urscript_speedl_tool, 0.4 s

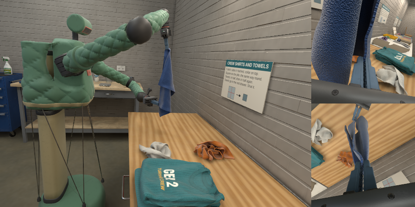R 76 -64 1367, 20 98 3, 21 -7 98, 4. L 42 347 1376, 65 4 -76, -76 0 -65, 2. Base. Camera 1387, 2 24 97, 100 -7 0

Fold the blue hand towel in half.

speedl(in_tool([0.000, 0.000, 0.000, 0.00, 0.00, 0.00]), a=5) # right
rq_move(241) # right
speedl(in_tool([0.000, 0.000, 0.000, 0.00, 0.00, 0.00]), a=5) # left
rq_move(255) # left
set_base([0.000, 0.000, 0.000])
